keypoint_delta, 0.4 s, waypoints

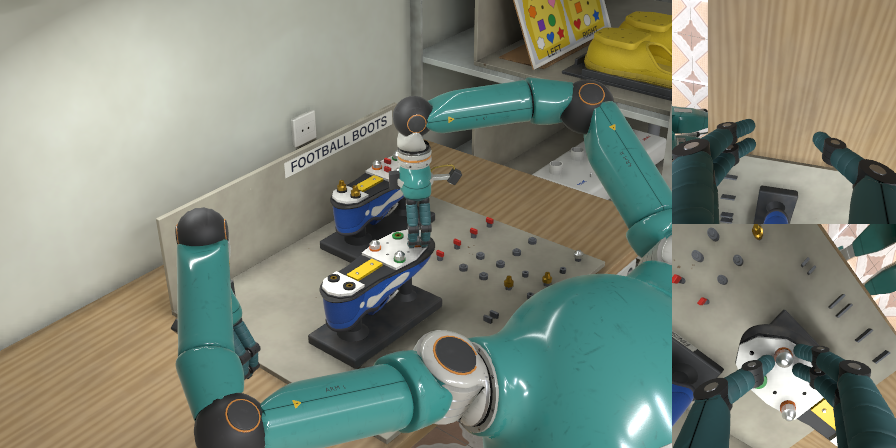R 101 905 1501, 1 100 -4, 8 -4 -100, 19, tips 0 -19 145, 12 18 146, -12 16 146. L -219 899 1137, 1 100 1, -82 0 58, 62, tips 0 40 145, 12 -39 146, -12 -39 147. Base. Camera 1076, -3 50 86, 100 5 0

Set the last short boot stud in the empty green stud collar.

R501496500499501511501501491t500495500i500504500m500505501 L500500500496500503504500497t500500500i500500500m500500500 B500500500
